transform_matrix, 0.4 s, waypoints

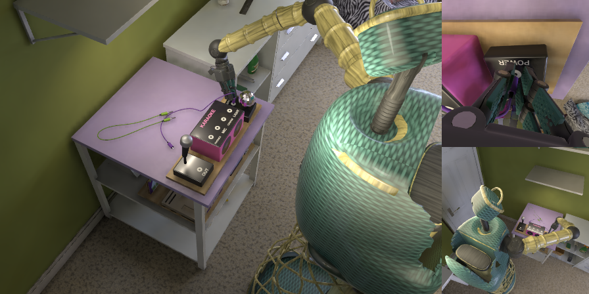R 715 -469 97, -40 15 -90, -25 -97 -5, 13. Base. Camera 51 759 1496, 31 -53 -79, -85 -52 2
matrix: 0.881 -0.255 -0.399 0.715 -0.211 -0.966 0.152 -0.469 -0.424 -0.049 -0.904 0.097; gripper: 0.013
base: 0.000 0.000 0.000

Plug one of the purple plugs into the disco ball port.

matrix: 0.881 -0.255 -0.399 0.715 -0.211 -0.966 0.151 -0.469 -0.423 -0.049 -0.905 0.087; gripper: 0.000
